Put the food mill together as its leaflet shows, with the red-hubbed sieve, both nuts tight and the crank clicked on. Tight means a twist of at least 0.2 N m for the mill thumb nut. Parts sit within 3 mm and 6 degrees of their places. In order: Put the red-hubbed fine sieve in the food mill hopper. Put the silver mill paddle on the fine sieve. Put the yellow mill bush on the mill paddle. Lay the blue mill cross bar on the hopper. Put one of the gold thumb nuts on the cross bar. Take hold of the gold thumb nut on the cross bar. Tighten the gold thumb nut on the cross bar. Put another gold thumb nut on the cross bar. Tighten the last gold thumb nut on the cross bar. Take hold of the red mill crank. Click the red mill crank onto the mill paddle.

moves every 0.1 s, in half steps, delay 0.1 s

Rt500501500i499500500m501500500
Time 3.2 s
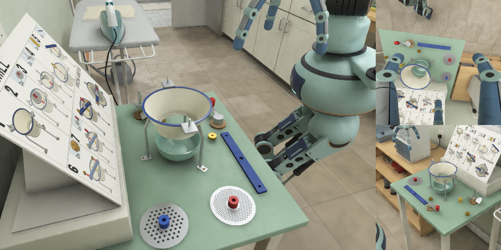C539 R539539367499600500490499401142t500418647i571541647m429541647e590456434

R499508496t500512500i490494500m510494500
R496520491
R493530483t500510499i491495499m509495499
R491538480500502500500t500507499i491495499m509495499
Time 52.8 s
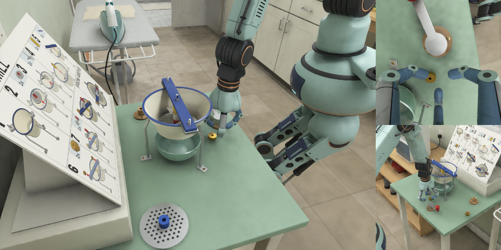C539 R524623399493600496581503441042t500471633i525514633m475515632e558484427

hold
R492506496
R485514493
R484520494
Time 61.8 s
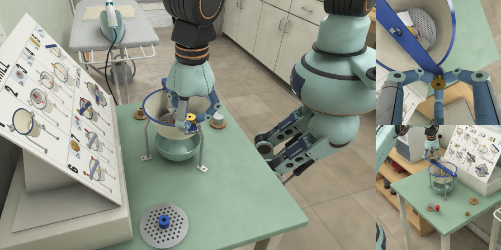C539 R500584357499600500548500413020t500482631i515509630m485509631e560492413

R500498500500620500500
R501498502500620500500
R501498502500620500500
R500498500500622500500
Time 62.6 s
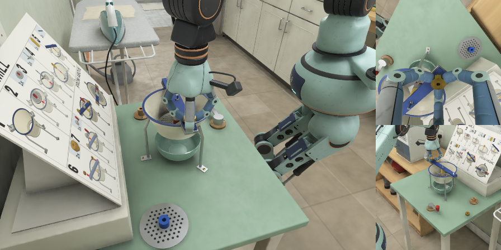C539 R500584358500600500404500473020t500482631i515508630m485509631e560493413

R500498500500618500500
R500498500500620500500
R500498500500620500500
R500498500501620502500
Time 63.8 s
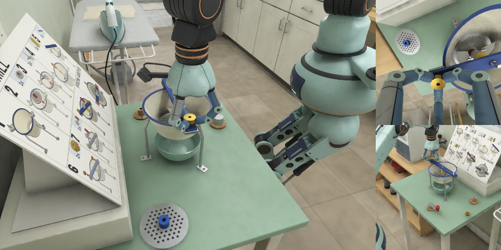C539 R500584358500600499556501583021t500481631i516509631m484510632e560492413

R498500501500424500500t500497500i503502500m497501500
R500500500500390500500
R500500500500382500500
R500500500500380500500t500499500m499501500
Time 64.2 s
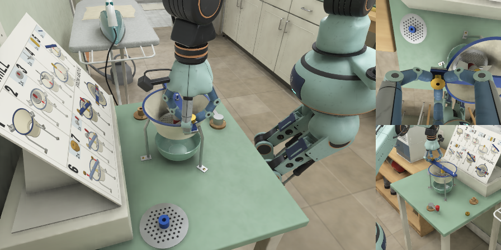C539 R500584358500600499489501599027t500479631i518510631m481510632e560492413

R500500500500380500500t500498501i501501501
R500500500500380500500i501501501m499501500
R500500500500380500500m499501501
R500500500500382500500i501501501
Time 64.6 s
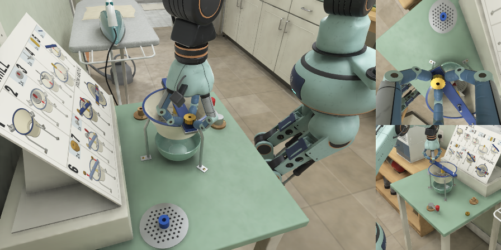C539 R500584358500600500415500553030t500477632i519511632m481511632e560492413

R500500500500382500500
R500500500499382498500
R500500500499382498500
R500500500500382500500
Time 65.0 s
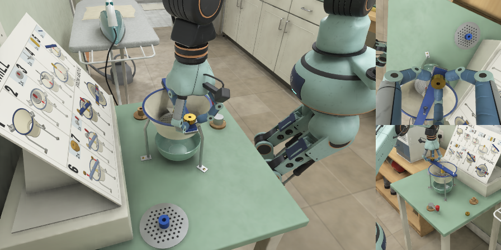C539 R500584358500600499406500467031t500477632i520512632m480512633e560493413

R500500500500382500500
R500500500500382500500
R500500500500382500500
R500498500500382500500
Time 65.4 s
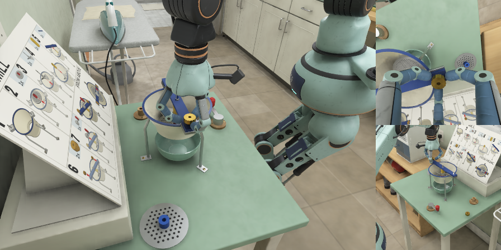C539 R500584358500600500467500406031t500477632i520512632m480512633e560493413

R500498500500382500500
R500500500500382500500
R500500500500378500500
R500500500500380500500
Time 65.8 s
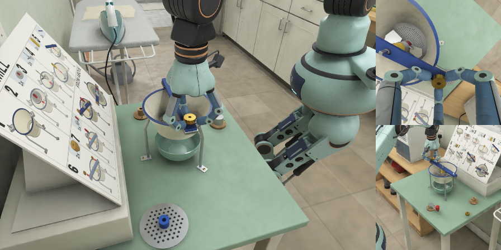C539 R500584358500600500554500416031t500477632i520512632m480512633e560492413

R500500500500382500500
R502500499500382500500
R502500499500382500500
R500498500499380498500t500505500i496497500m504497500
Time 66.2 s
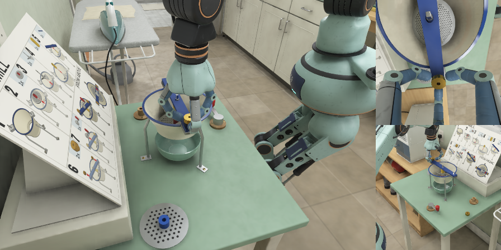C539 R500583358500600500599500488031t500477632i520512632m480512633e561492413

R498498501499380498500
R498500501498408501500i496497500m504497500
R500500500498456501500t500500499i499499499m502499499
Rt500503498i494497496m507497495
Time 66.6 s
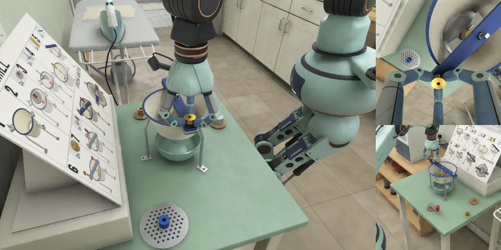C539 R500583358500600499586501550023t500481632i517510633m483509633e560492413

Rt500507496i490494492m511494492
Rt500505497i492495494m508496494
R500498500500528500500
R500498500500574500500m507496495
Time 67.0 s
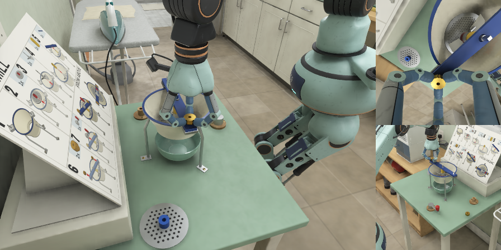C539 R500584358500600499590500543020t500482631i516509631m485509631e560492413

R500498500502608499500i492496495m507495495
R500498500502618499500t500505497i491495494m508494494
R500498500501620502500t500506496i489495493m509493493
R500498500501618502500t500507496i489494493m510493493
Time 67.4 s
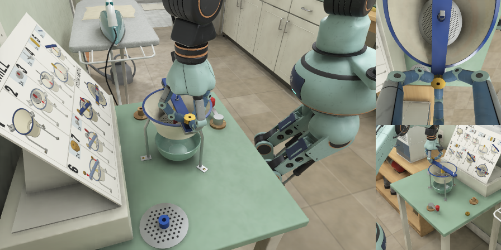C539 R500584358500600500592500462020t500482631i516509631m485509631e561492413

R498498501500620500500
R498498501500620500500
R498498501500620500500
R498498501500622500500
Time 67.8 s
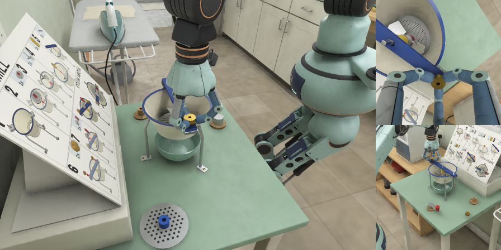C539 R500584357499600500528500404020t500482631i516508631m485509631e561492413

R498498501500622500500
R500498500500620500500
R500498500499620498500
R498498501499622498500
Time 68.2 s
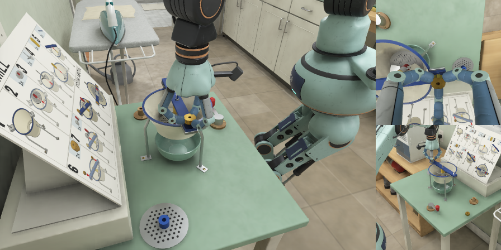C539 R500584357500600500442500419020t500482631i516508631m485509631e560492413

R499498503500618500500
R501498502501618502500
R500498500500620500500i488495492m508492494
R500498500500620500500
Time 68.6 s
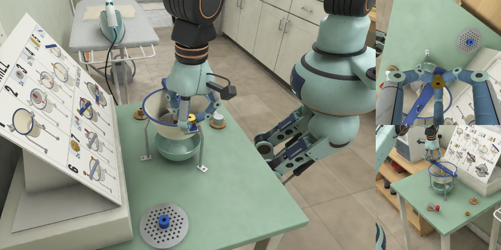C539 R500584357500600500400500494020t500482631i516508631m485509631e560492413

R501498502500620500500
R501498502500618500500
R501498502500620500500
R500498500500620500500
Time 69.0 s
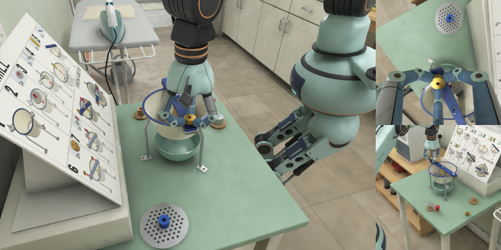C539 R500584358500600500434500575020t500482631i515509631m485508632e560492413

R500498500500618500500
R500498500500620500500
R500496500500620500500
R502496499501620502500
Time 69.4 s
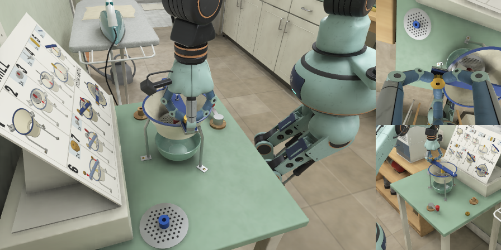C539 R500584358500600499517501599020t500482631i515509631m484508632e560492413

R502498499501594502500t500504498i495497497m505497497
R500498500500542500500t500500499i499500500m501500500
R500498500500484500500t500498500i502501500m498501500
R500498500500426500500t500496500i503502500m497501500
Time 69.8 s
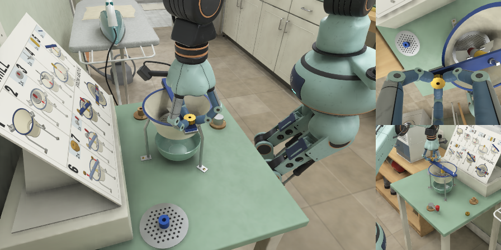C539 R500584358499600500549501587023t500481631i516510632m483509633e560492413

R500498500500392500500i502501499
R500500500500382500500
R500502500500380500500
R500502500500382500500i501500500m499501499
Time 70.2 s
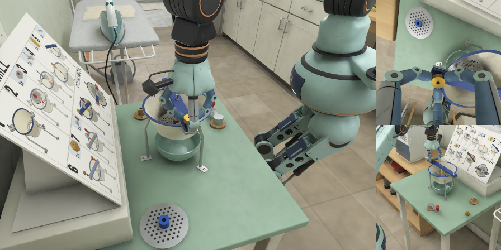C539 R500583358499600500468500595027t500478631i518511631m481510632e561492413

R500500500500380500500t500499501i502501501m499501500
R500500500500382500500
R500500500500382500500m499501501
R500500500499380498500
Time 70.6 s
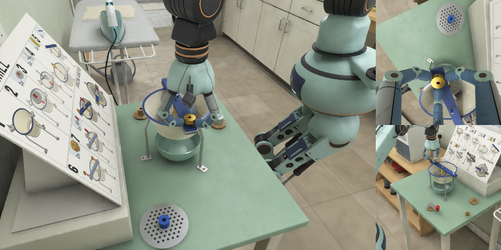C539 R500583358499600500405499533030t500477632i520511632m480511632e561492413

R500500500499382498500
R500500500500380500500
R500500500500382500500
R500500500500382500500
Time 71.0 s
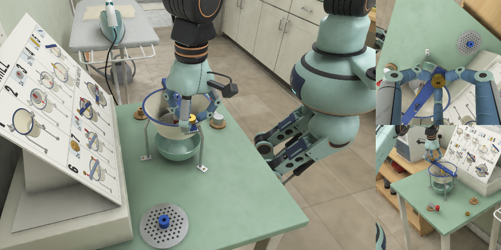C539 R500583358500600499415500448030t500477632i520512632m480511633e560492413

R500500500500380500500
R500500500500380500500
R500500500500380500500
R500500500500380500500
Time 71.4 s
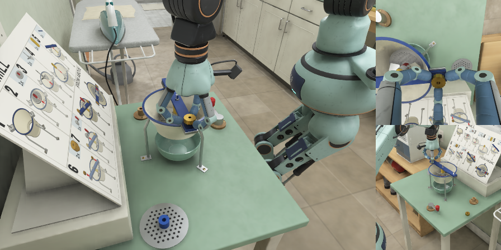C539 R500583358500600500488500401030t500477632i520512632m480511633e560492413

R500500500500380500500
R500500500500382500500
R500500500500382500500
R500500500500380500500
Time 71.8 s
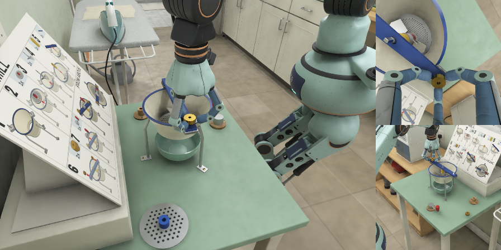C539 R500583358500600500570500429030t500477632i520512632m480511633e560493413

R500502500500380500500
R500502500500380500500
R500500500500380500500t500505501i496498501m505498500
R500500500499380498500
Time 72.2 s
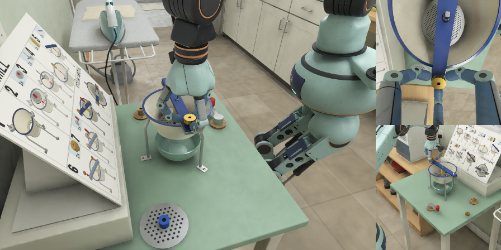C539 R500584358500600500599500510029t500478632i519511632m480511633e560493413

R500500500499406498500t500505500i496498500m504498500
R500500500498454501500t500501499i498498499m502498499
Rt500504496i494496495m507496495
R501500502500500500500t500508494i489493492m512494491
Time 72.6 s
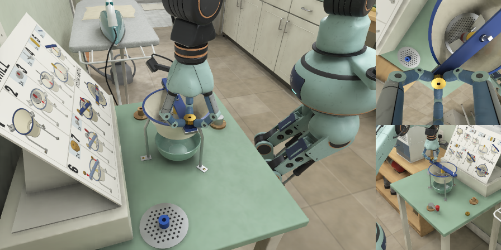C539 R500584358500600500586501551022t500481632i516509632m483509632e560492413

Rt500509494i488493491m513494491
Rt500507496i491495494m510495494
R500496500500526500500t500505498i493496496m508497496
R500496500500574500500
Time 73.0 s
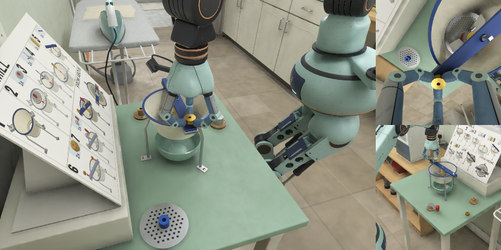C539 R500584358500600500590500544020t500482632i515508631m484509632e560493413

R500498500500608500500t500505497m508496495
R500498500500620500500i492497495
R500498500500622500500t500506496i490496494m509494494
R500498500500618500500t500507496i489496493m510494493
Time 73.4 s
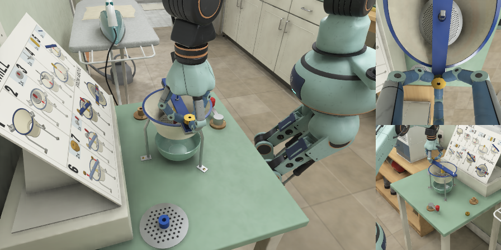C539 R500584358500600499592500461020t500482632i516508632m485509632e560492413

R500498500502620499500t500508495m511493492
R500498500502620499500
R500498500500618500500t500507496m510494493
R500498500501620502500
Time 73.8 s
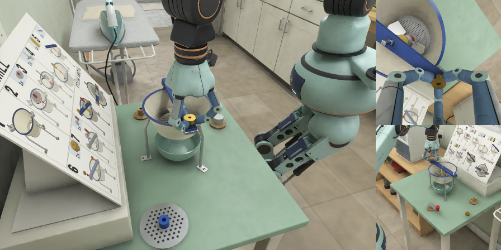C539 R500584358500600500527500404020t500482632i516508632m485509632e560492413

R500498500500620500500
R500498500500618500500
R500498500500620500500
R500498500500620500500
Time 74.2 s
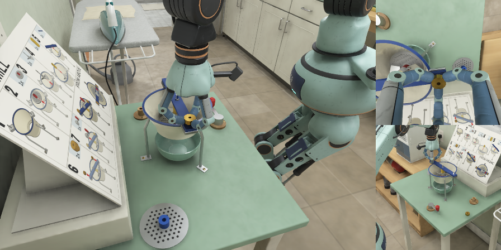C539 R500584358500600500442500419020t500482632i516508632m485509632e560492413

R500498500500620500500t500506496i490496494m509494494
R500498500500620500500
R500498500500618500500
R500498500500620500500
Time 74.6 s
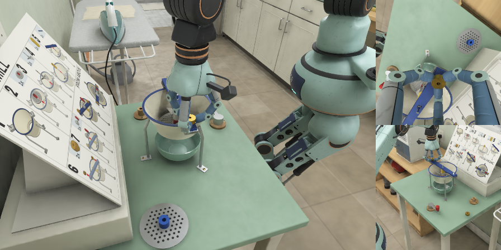C539 R500584358500600500400500495020t500482632i516508632m485509632e560492413

R498498501500618500500
R498496501500620500500
R500496500500618500500
R500498500500618500500
